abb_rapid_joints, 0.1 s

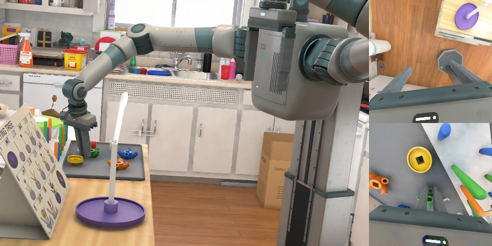R joints 87 52 -123 77 95 -71 -6, 568 -515 909, -23 -13 -97, 50 -86 0, 15. L joints 121 70 -86 125 119 -111 60, 403 379 1343, 0 0 -100, 0 -100 0, 128. Torso joints 863. Camera 1136 1488 1519, -43 -88 -22, -90 42 9
T_ROB_R: MoveAbsJ [87.3,52.4,-122.6,77.1,95.1,-70.7,-6.4], vmax, fine, tool0;
T_ROB_R: g_MoveTo 15.3;
T_ROB_L: MoveAbsJ [121.1,70.5,-85.8,124.6,118.9,-110.7,60.0], vmax, fine, tool0;
T_ROB_L: g_MoveTo 128.0;
Set_torso [862.6];

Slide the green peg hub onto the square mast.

T_ROB_R: MoveAbsJ [88.5,52.9,-122.5,78.3,95.0,-71.7,-6.0], vmax, fine, tool0;
T_ROB_R: g_MoveTo 0.0;
